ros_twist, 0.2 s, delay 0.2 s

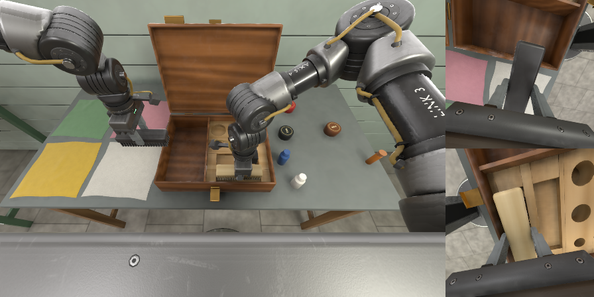R 372 -58 100, 0 0 -100, 100 -1 0, 43. L 449 260 202, 0 0 -100, -100 1 0, 43. Base. Head 0 57. Camera 120 0 634, 54 0 -84, 0 -100 0

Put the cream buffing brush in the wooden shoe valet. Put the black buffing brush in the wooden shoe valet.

right_twist: {linear: {x: 0.003, y: 0.002, z: -0.032}, angular: {x: 0.00, y: 0.00, z: 0.00}}
right_gripper: {position: 0.034}
left_twist: {linear: {x: 0.000, y: 0.000, z: 0.000}, angular: {x: 0.00, y: 0.00, z: 0.00}}
left_gripper: {position: 0.033}
cmd_vel: {linear: {x: 0.000, y: 0.000}, angular: {z: 0.00}}
head: {pan: 0.00, tilt: 0.00}
